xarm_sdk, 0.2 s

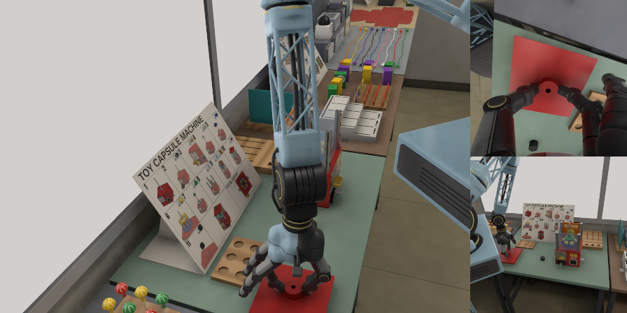R 250 388 48, 2 4 -100, 46 89 4, 31, tips 0 -29 175, 30 105 171, 0 25 177, -30 105 171. Camera -342 672 785, 82 -24 -52, -32 -94 -7
arm.set_servo_cartesian([250.2, 388.3, 48.3, 177.7, -0.1, 152.5])
arm.set_gripper_position(173)
arm.move_thumb(0.0, -29.1, 174.9)
arm.move_index(30.3, 105.0, 171.1)
arm.move_middle(0.0, 25.3, 177.2)
arm.move_ring(-30.3, 104.9, 171.4)

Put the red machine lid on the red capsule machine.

arm.set_servo_cartesian([274.1, 372.3, 88.0, 177.8, -0.1, 145.6])
arm.set_gripper_position(91)
arm.move_thumb(0.0, -4.7, 165.7)
arm.move_index(30.3, 96.9, 175.6)
arm.move_middle(0.0, -12.2, 159.3)
arm.move_ring(-30.3, 97.8, 175.4)
